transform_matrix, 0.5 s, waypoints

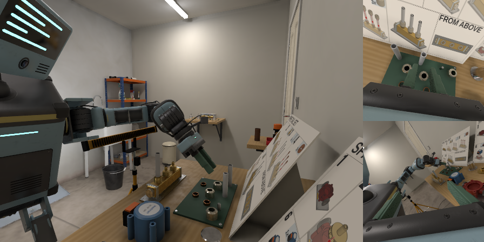R 426 -140 277, 0 100 -7, 92 -3 -39, 110. L 601 447 100, 64 21 -74, 32 -95 0, 28. Camera 901 -47 324, -65 75 -13, 76 65 0
right matrix: 0.393 0.920 -0.002 0.426 0.065 -0.026 0.998 -0.140 0.917 -0.392 -0.070 0.277; gripper: 0.110
left matrix: 0.699 0.317 0.641 0.601 0.234 -0.948 0.214 0.447 0.676 0.000 -0.737 0.100; gripper: 0.028

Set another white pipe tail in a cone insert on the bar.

right matrix: 0.393 0.920 -0.002 0.425 0.065 -0.026 0.998 -0.140 0.917 -0.392 -0.070 0.277
left matrix: 0.686 0.351 0.637 0.649 0.256 -0.936 0.240 0.469 0.681 -0.001 -0.733 0.047
